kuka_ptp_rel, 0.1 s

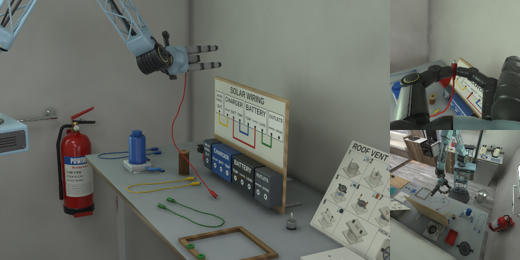R joints 29 27 11 121 -60 -57 103, 812 -47 468, 86 49 -17, 52 -83 22, 6, tips 0 -17 159, 30 116 164, 0 12 161, -30 121 160. Torso joints 660. Camera -490 -1793 780, 59 77 -25, 79 -61 0

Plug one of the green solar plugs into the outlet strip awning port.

PTP_REL {A1 -0.40, A2 -0.11, A3 0.12, A4 1.55, A5 1.17, A6 -0.24, A7 -1.44}
GRIP(0.0)
